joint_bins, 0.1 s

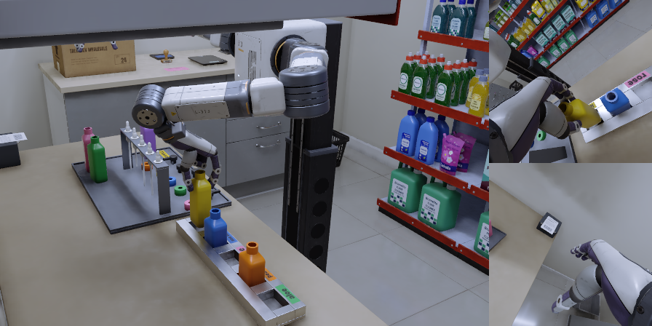R joints 99 84 -72 109 -96 82 -156, 491 -434 325, 0 0 -100, 100 0 0, 96, tips 15 -12 123, 21 106 124, 4 106 125, -13 107 122, -28 104 102. L joints 96 60 -103 96 115 -110 -138, 420 354 138, 1 1 -100, 100 7 1, 33, tips 15 -21 124, 23 -68 126, 6 -69 125, -10 -43 56, -22 -42 51. Torso joints 746. Base. Camera 792 1346 640, -40 -83 -39, -90 43 1

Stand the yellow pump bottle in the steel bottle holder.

128 128 128 128 128 128 128 255 128 128 128 128 128 128 128 128 128 128 128 128 128 128 128 125 128 128 128 126 131 127 48 128 128 128 128 128 128 128 128 128 128 128 128 128 128 128 128 128 128 128
